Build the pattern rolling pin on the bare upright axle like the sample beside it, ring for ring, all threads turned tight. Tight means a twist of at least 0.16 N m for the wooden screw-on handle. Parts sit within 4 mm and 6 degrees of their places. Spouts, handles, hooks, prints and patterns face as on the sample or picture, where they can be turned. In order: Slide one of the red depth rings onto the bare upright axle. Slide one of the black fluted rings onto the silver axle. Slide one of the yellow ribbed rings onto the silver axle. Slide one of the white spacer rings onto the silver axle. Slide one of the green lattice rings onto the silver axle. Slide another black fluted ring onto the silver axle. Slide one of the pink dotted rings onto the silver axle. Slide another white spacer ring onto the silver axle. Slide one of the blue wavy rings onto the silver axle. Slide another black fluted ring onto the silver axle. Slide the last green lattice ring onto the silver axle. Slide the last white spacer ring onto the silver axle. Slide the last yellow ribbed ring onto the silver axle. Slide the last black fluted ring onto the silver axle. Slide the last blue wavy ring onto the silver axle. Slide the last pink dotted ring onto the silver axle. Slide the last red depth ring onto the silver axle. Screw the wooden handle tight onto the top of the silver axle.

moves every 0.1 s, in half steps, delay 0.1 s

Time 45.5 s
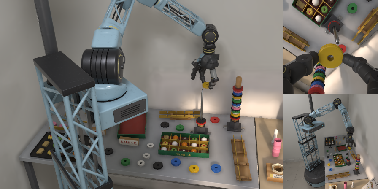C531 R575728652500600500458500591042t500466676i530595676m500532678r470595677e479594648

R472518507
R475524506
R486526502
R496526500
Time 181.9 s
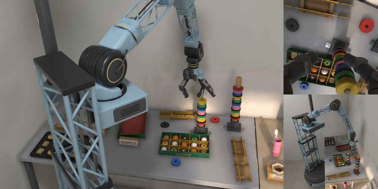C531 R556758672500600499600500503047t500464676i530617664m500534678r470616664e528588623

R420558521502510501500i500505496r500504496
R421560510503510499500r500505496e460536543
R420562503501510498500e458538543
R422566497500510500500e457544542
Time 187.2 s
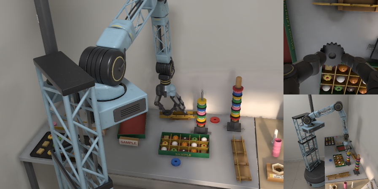C531 R520774665501600501599499489028t500480676i530598675m500530678r470608671e507593639

R528400469497494501500e522412438
R534402469497494501500e522416433
R541406473499494502500e523422431
R551408475499494502500
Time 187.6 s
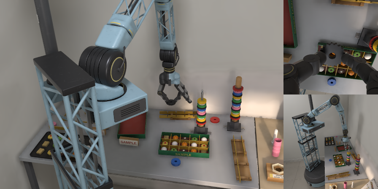C531 R526752658501600501600499494028t500480676i530597676m500530678r470608671e511573626

R565416479499494502500
R577428480497494501500
R590444482497496501500
R595458484499496502500
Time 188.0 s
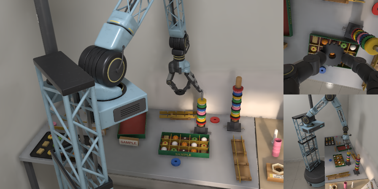C531 R537736654501600501600499498028t500480676i530597676m500530678r470608671e517559610

R592474483
R583484481500498500500
R559492486
R534496489500498500500
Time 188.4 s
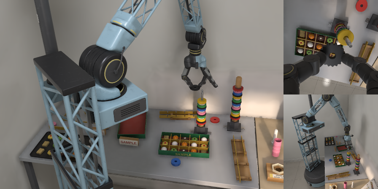C531 R559727649500600500600500501028t500480676i530597676m500530678r470608671e526558600

R516498494
hold
hold
hold
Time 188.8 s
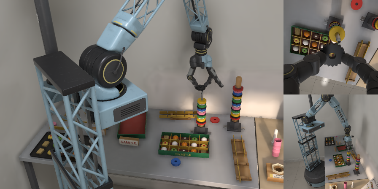C531 R564727648500600500600500502028t500480676i530597676m500530678r470608671e529559598

R505504509
R512510517501498498500
R516518523500496500500
R516522523500494500500
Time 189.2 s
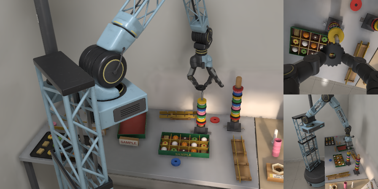C531 R565727649500600500600500502028t500480676i530597676m500530678r470608671e529561599

R511524514
R504524506
R501524503
R500526500
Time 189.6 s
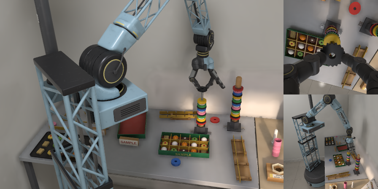C531 R568733653500600500600500505028t500480676i530597676m500530678r470608671e532566602

R501530498
R501534498
R500544500
R500548500
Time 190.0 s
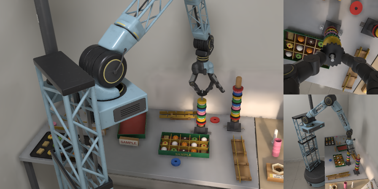C531 R568740653500600500600500505028t500480676i530597676m500530678r470608671e534571605

R500540500
R500524500
R498512499
hold
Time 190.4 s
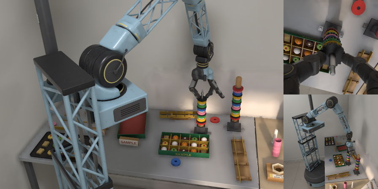C531 R568748653500600500600500505028t500480676i530597676m500530678r470608671e536577608

hold
R503500499t500507497
R504498500t500501499i500506496m500492498r500504497
R504496500t500490500i500519488m500500499r500510493
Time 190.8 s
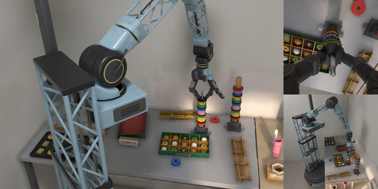C531 R568748653500600500600500505028t500480676i530597676m500530678r470608671e536577608

R503496497t500493500i500520488m500496500
R501494489t500490500i500516489m500501501r500516487
R496492476t500490500i500513490m500505501
R485494456t500489500i500506495m500509500r500509492e505480476
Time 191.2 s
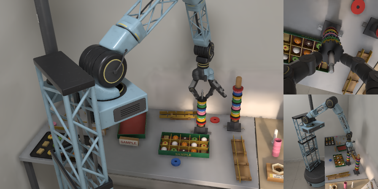C531 R569747652500600500600500505034t500471676i530618663m500528678r470619662e537576607

R475498436500502500500t500488500i500505496m500511500
R462510419500504500500t500490500i500503497m500510500
R454520413500508500500i500502498r500503497
R449532415499510502500
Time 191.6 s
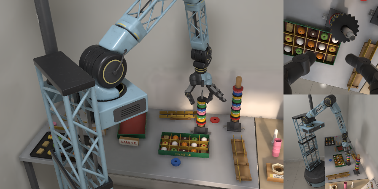C531 R562748637500600501600500503058t500459676i530623659m500540678r470622659e537572603

R449540419499510502500
R448548421500510500500
R446554425500512500500
R447558429498512499500
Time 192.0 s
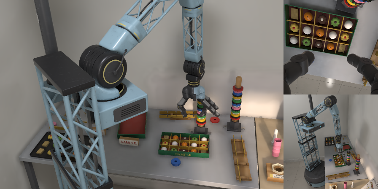C531 R551758619500600501600500495062t500456676i530624657m500542678r470622659e537573603

R448562430498512499500
R449564435500512500500
R448566436500510500500
R451570440500508500500
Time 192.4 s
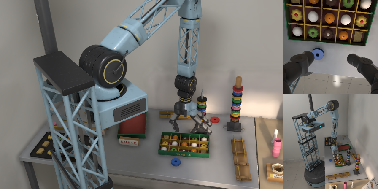C531 R539771604500600500599500486062t500456676i530624657m500542678r470622659e541585609

R453574443500508500500e521588525
R457570450
R465560457500502500500
R478544472
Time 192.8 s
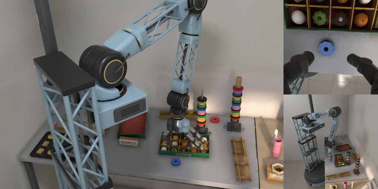C531 R530787593500600500598500481062t500456676i530624657m500542678r470622659e545603614

R488528483
R494512493
hold
hold
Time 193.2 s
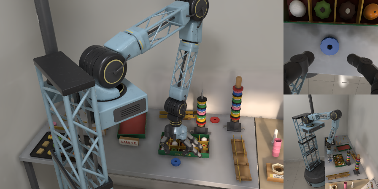C531 R527792589500600500598500481062t500456676i530624657m500542678r470622659e547612615

R501508498t500501500m500498500r500502498
R501520498t500504499i500498502m500494499r500501499
R500538500t500501500i500500499m500499500r500503497
R500550500t500502500i500499500m500497500r500503497
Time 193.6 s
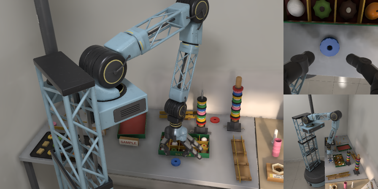C531 R527795589500600500598500481058t500458676i530624658m500539678r470621660e548614616

R500550500t500500501i500501499m500501500r500505496
R500544500t500501500m500498500r500504497
R500532500500500500500t500505500m500495500
R500520500
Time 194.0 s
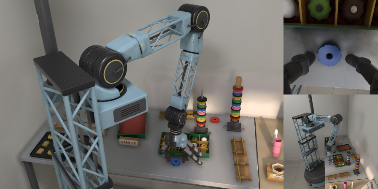C531 R527806589500600500598500481056t500458676i530625657m500538678r470625657e549625616

Rt500505500m500495500
Rt500505500m500495500
R498502499t500505500m500495500
Rt500501500m500499500
Rt500503499i500498502m500495499r500500499
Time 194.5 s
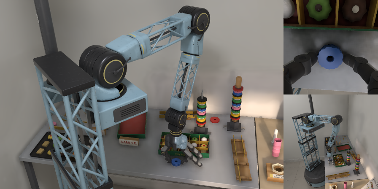C531 R527807589500600500598500481046t500463676i530625657m500533678r470623658e550627616

Rt500506499i500493506m500490498r500497503
Rt500508498m500488497r500493506
R501494498i500492506r500492506
R503484497t500509498i500492506m500488497r500491507
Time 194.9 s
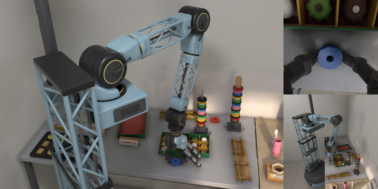C531 R527807589500600500598500481044t500464676i530619662m500531678r470618663e550627616

R507466494i500492506r500493505e496464500
R510456493500498500500i500492505r500493505e495456497
R508460497i500492505r500496503e499458493
R507474499500498500500i500492505r500496502e501470494
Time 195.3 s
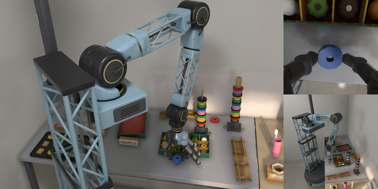C531 R529800588500600500598500482044t500464676i530609669m500531678r470609669e549621616

R504488500500498500500i500492505r500499500e499486497
Ri500492504e501496498
R500498500
hold
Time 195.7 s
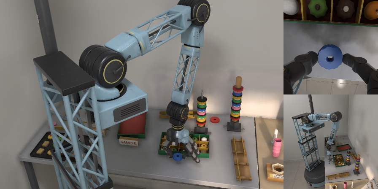C531 R529797588500600500598500483044t500464676i530599674m500531678r470602674e549617615

R501498498i500496502
R503490499500498500500
R506476501500496500500
R515454505500492500500
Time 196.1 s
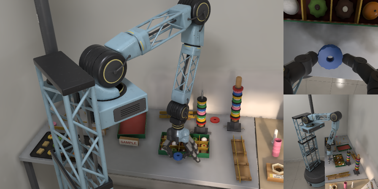C531 R530795588500600500599500484044t500464676i530595676m500531678r470602674e549616614

R521434512500488500500
R528418521500482500500
R533412528497478501500
R538410537499476502500
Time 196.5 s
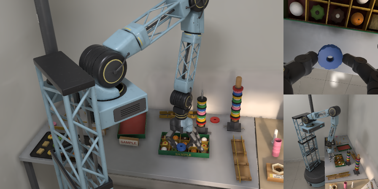C531 R535780592500600500600500495044t500464676i530594677m500531678r470602674e547600612

R537412544500474500500
R539416549500472500500
R539420555500472500500
R541424560500472500500
